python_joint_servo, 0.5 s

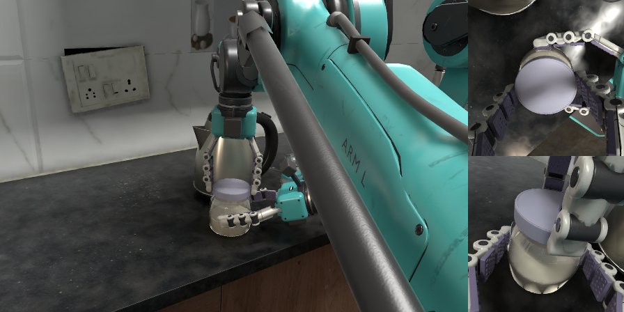R joints 15 73 164 69 59 101, 722 -147 41, 70 65 -31, 68 -73 0, 88. L joints -25 74 102 0 90 166, 722 -147 99, 0 0 -100, -63 -78 0, 77. Torso joints 236. Camera 68 304 460, 77 -53 -35, -56 -83 4
right.servo_j([0.255, 1.270, 2.864, 1.206, 1.034, 1.764])
right.gripper.move(0.088)
left.servo_j([-0.441, 1.297, 1.788, 0.000, 1.566, 2.903])
left.gripper.move(0.077)
torso.move(0.236)

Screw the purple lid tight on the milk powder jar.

right.servo_j([0.254, 1.270, 2.864, 1.205, 1.031, 1.765])
right.gripper.move(0.072)
left.servo_j([-0.442, 1.303, 1.786, -0.001, 1.569, 2.269])
left.gripper.move(0.060)
